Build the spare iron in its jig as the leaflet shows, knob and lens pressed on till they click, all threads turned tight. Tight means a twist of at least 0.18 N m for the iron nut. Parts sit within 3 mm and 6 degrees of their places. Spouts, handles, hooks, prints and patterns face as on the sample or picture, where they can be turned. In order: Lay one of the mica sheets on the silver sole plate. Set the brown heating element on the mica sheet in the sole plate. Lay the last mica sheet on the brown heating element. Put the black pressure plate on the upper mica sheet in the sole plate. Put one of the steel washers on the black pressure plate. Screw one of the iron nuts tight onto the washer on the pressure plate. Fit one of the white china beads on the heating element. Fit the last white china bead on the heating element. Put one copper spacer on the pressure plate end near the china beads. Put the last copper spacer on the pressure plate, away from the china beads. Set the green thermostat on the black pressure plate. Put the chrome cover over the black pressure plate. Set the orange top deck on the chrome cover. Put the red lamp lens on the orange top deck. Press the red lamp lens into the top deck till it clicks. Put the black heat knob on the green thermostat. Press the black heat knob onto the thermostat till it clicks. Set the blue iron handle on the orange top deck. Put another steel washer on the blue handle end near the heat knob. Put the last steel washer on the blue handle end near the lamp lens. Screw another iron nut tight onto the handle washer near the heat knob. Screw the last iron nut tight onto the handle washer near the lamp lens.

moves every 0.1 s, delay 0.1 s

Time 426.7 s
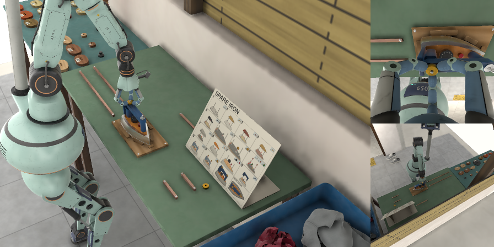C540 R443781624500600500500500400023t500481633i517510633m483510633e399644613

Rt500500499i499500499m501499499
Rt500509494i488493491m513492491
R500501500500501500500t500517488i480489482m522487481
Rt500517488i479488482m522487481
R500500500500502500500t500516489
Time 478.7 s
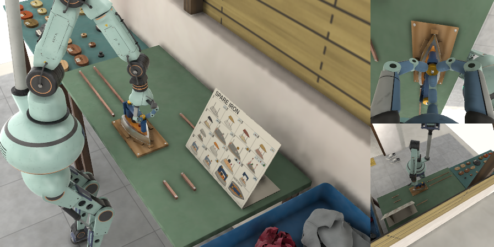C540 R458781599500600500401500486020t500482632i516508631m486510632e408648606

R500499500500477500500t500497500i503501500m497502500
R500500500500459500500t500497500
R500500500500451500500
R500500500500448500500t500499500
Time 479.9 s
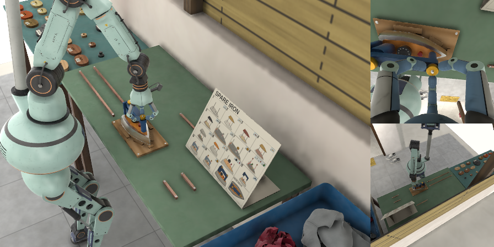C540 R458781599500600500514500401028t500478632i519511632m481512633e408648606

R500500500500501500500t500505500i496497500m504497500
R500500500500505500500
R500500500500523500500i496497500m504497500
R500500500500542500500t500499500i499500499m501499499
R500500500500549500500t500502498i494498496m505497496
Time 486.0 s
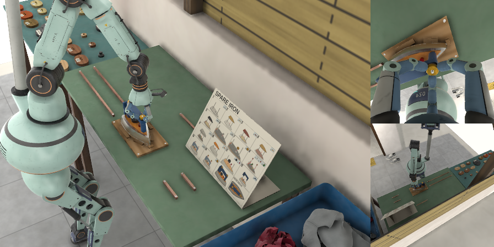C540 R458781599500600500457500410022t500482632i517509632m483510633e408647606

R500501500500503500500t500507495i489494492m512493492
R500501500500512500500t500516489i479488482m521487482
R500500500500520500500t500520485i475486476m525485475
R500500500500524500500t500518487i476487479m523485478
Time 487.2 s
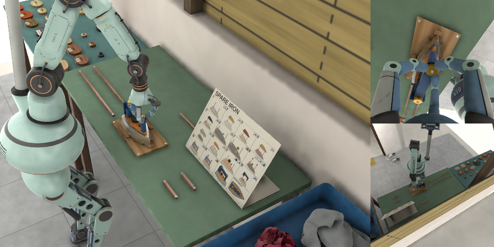C540 R458781599499600500406499466020t500483632i517504631m488515632e408648606

Ri481501489m508479488
Rt500509494i487497492m508485490
Rt500503498i495499498m503495498
R500500501500499500500t500499500i501499500m499501500
Rt500497500i503501500m497502500
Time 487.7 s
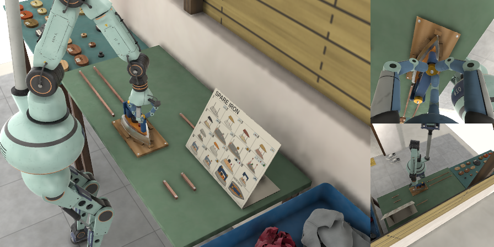C540 R458781599500600500406500465020t500482632i517506631m488514632e408647606

R500500501500495500500t500496500i503501500
R500500500500475500500i502501500m497502500
R500500500500454500500
R500500500500444500500
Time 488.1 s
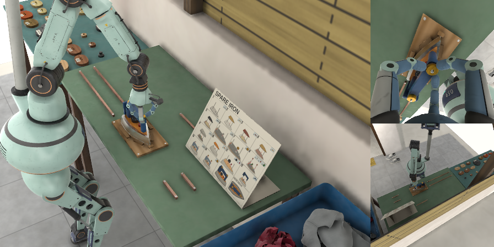C540 R458781599500600500418500443027t500478632i519507632m485516632e408647606

R500500500500446500500i500501500m499499500
R500500500500467500500i500503501m498497501
R500500500501488500500t500500501i500504501m497496501
Rm497496501
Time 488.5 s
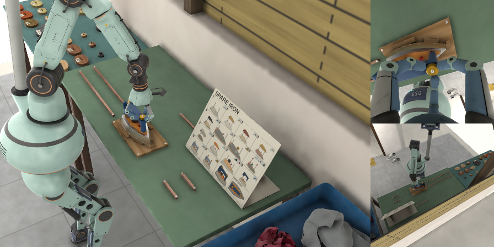C540 R458781599500600500467500406028t500478632i519508632m483515632e408647606

R500500500500500500500
hold
hold
Rt500505500i495498500m504497500
R501501500500501500500
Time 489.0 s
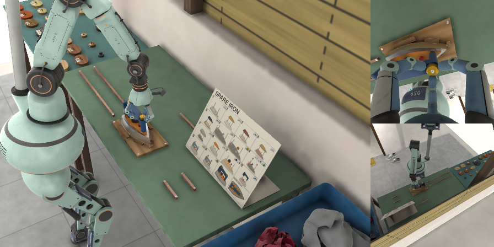C540 R458781599500600500468500405028t500478633i519511633m481512633e408647606

Rt500505500m504497500
R500500500500501500500t500503498i495497497m505497497
Rt500511491i484490487m517490486
R500500500500503500500t500519485i476486477m525485476
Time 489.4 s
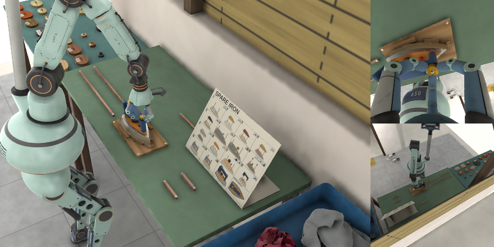C540 R458781599500600500467500406021t500482633i516509633m484510633e408648606

R500500500500511500500
R500499500500520500500t500517487i477487479m523486479
R501499499500525500500t500516489i477488481m521486481
R501499500500525500500t500515489i477490482m519485482
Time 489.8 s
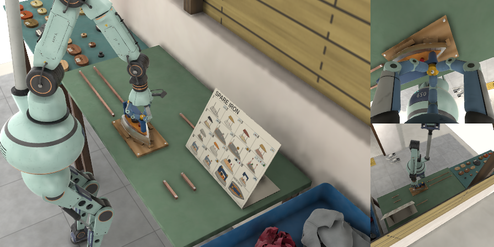C540 R458781599500600500452500412019t500483632i517507632m486511632e408648606

R501499500500526500500t500514490i478492483m518484483
R501500500500526500500i478494484m516484484
R500500500500526500500t500513491i478496485m515482485
R500500500500524500500t500512491i477498485m513481485
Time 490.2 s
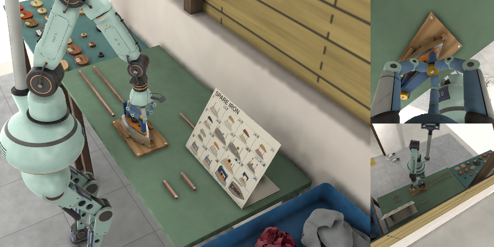C540 R458781599500600500422500437020t500483632i518504632m488514632e408648606

R500500500500516500500i477500486
Rt500512492i478502487m512480486
Rt500511492i478503487m511479486
Ri478504487
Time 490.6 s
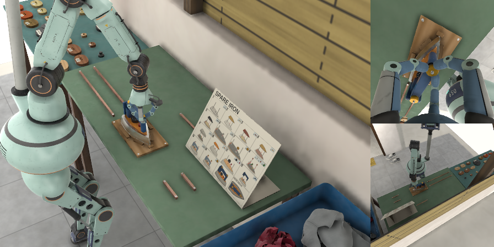C540 R458781599500600500410500456020t500483631i517501631m487515632e408648606

Rt500508495i483501491m511484490
Rt500503498i495500497m504494497
R499499501500499500500t500499500i501500500m500501500
Rt500497500i503502500m497502500
R500499500500495500500t500496500i503502500m496502500
R500500500500475500500
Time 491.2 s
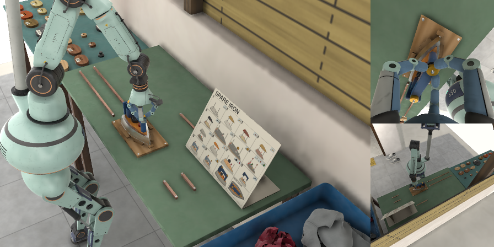C540 R458781599500600500411500455024t500481632i520502631m486516632e408648606

R500500500500454500500i502502500m498500500
R500500500500444500500i500505501m498497501
R500500500500446500500t500499501i499506501m498496501
R500500500500467500500i499506501m498496500
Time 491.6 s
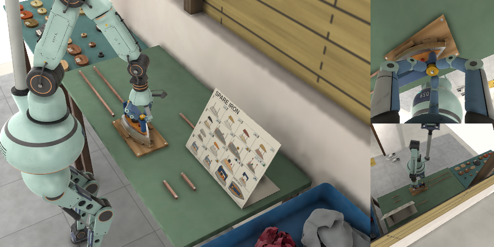C540 R458781599500600500459500409028t500479632i521506632m483515633e408648606

Rm498497500
R500500500500498500500i500502500
hold
hold
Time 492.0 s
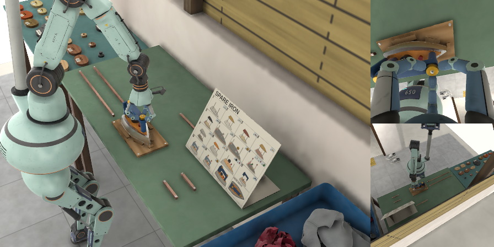C540 R458781599500600500478500402029t500478633i520510632m481512633e408648606

R500500500500501500500t500505500i495498500m504497500
hold
R500500500500502500500t500505500m504497500
R500500500500503500500t500502498i496498497m505497497
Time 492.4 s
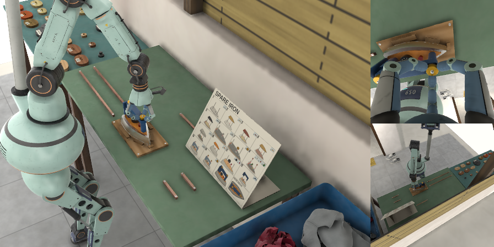C540 R458781599500600500477500403022t500481633i517509633m483510633e408648606

R500500500500511500500t500509493i486493490m514492489
R500500500500521499500t500516488i479488481m522487480
R500500500500525499500
R500499500500525500500t500513491i481491486m518487485
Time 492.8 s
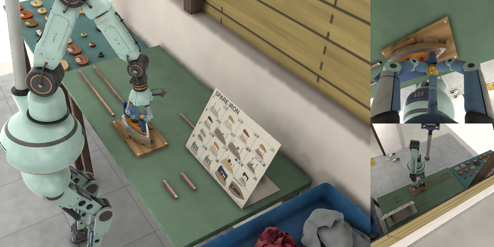C540 R458781599500600500457500410020t500482632i516507631m486511632e408648606

R501499500500525500500i481493486m516486485
R501500500500526500500t500514490i479494485m516484484
R500500500500526500500i478495484m517482483
R500500500500524500500t500513491i478497485m515481484
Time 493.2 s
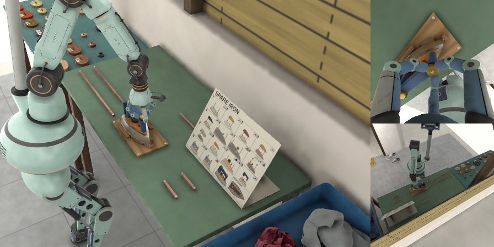C540 R458781599500600500426500433020t500483631i518504631m488514632e408648606

R500499500500515500500i477498486m514480485
Rt500512492i477500486m513480485
Ri477502486m512480485
R500500500i478503487m511479486
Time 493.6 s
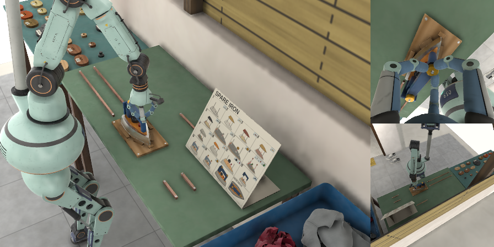C540 R458781599500600500416500446020t500483631i518502631m487514632e408648606

Rt500508494i483500490m511486489
Rt500503498i494500497m504494497
Rt500499500i501500500m500501500
Rt500496500i503502500m498503500
Rt500495500i505503500m496503500
Rt500494501i505506501m494500500
Rt500496501i502507501m495498500
